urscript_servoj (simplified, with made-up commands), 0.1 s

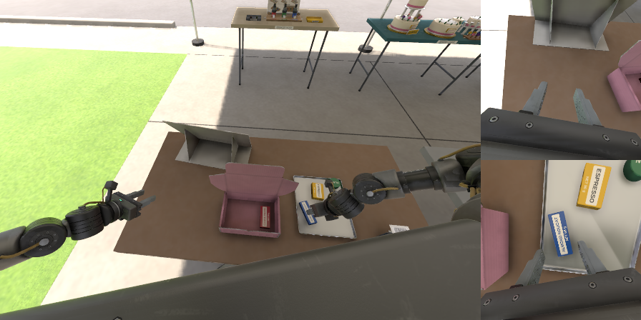R joints 59 64 -118 119 -27 -44 -60, 326 -378 881, 24 1 -97, 5 -100 0, 60. L joints 42 67 -89 116 0 -24 65, 469 295 980, 61 -43 -66, -57 -82 0, 48. Torso joints 928. Base. Head -10 54. Camera 121 -13 1615, 58 -10 -81, -17 -98 0
right: servoj([1.0301, 1.1092, -2.0595, 2.0708, -0.4735, -0.7737, -1.0518])
right: rq_move(117)
left: servoj([0.7246, 1.1755, -1.5456, 2.0289, -0.0080, -0.4111, 1.1312])
left: rq_move(144)
set_torso([0.928])
set_base([0.000, 0.000, 0.0000])
set_head([-0.1753, 0.9440])

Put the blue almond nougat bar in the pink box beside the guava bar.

right: servoj([1.0297, 1.1103, -2.0582, 2.0691, -0.4722, -0.7714, -1.0543])
left: servoj([0.7244, 1.1757, -1.5456, 2.0301, -0.0079, -0.4122, 1.1310])
set_base([0.000, 0.000, -0.0002])
set_head([-0.1729, 0.9430])
